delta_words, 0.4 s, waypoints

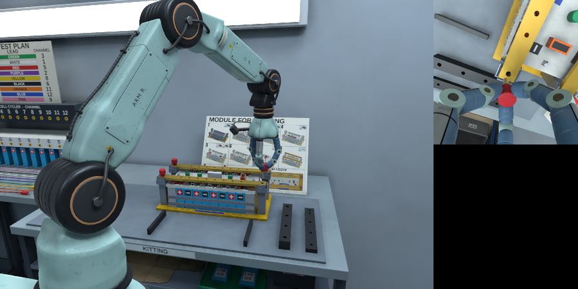R 133 338 914, 0 100 -1, 38 1 93, 15, tips 0 -13 146, 13 8 146, -15 9 146. Base. Camera 526, -1 28 96, 100 3 0

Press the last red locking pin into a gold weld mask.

R left 1 down 12 away 4 tipaway 0 close 1t500524485i471483478m528483479 B500500500
